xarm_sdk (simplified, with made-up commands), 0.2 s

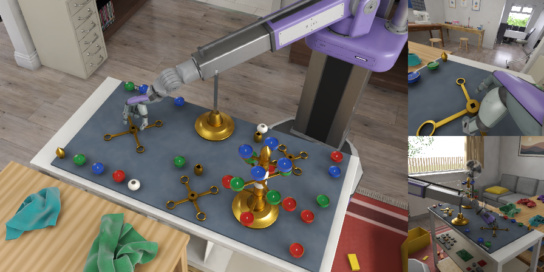R 731 -508 49, 49 6 -87, 13 -99 0, 35, tips 15 8 122, 15 79 123, 6 36 87, -9 32 78, -18 32 70. Base. Camera 1454 261 1163, -55 -35 -76, -54 84 0
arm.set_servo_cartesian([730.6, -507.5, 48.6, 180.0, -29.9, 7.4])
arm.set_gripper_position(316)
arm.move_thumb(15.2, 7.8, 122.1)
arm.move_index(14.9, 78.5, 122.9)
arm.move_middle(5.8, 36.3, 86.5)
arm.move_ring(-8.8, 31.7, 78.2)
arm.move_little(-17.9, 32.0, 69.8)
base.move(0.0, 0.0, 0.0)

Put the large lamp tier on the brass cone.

arm.set_servo_cartesian([731.4, -506.9, 28.2, 180.0, -29.9, 7.4])
arm.set_gripper_position(192)
arm.move_thumb(15.2, 16.8, 122.1)
arm.move_index(14.9, 66.6, 122.9)
arm.move_middle(5.7, 36.4, 86.5)
arm.move_ring(-8.8, 31.5, 77.5)
arm.move_little(-17.6, 32.2, 69.8)
base.move(0.0, 0.1, 0.0)
